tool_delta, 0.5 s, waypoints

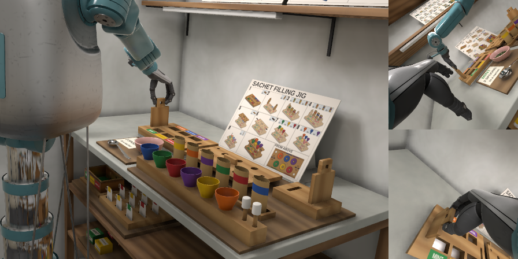R -112 348 1705, 1 100 1, 88 -1 47, 32, tips 15 22 125, 22 72 126, 4 66 125. L -402 337 1615, 50 86 12, -83 51 -20, 96, tips 15 12 123, 21 -106 124, 4 -106 125. Base. Camera 495, 2 26 97, 100 -7 0

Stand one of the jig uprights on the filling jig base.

R500500500500500500504t500498500i500503500m500502500 L500500500 B500500500
